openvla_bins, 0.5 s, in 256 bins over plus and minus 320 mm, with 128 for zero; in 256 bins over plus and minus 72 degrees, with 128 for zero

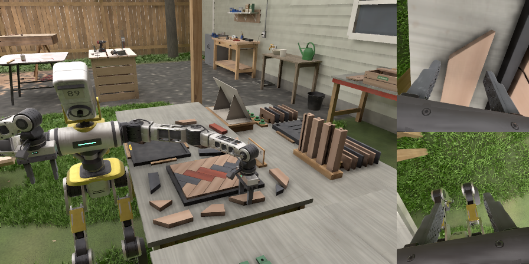R -519 153 918, 1 91 41, -94 15 -31, 60. L 198 272 1150, 1 91 41, -30 -39 87, 65. Base. Camera 749, -1 -91 -41

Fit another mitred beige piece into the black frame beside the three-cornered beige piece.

128 128 128 128 128 128 138 128 124 126 128 128 128 89 128 128 128
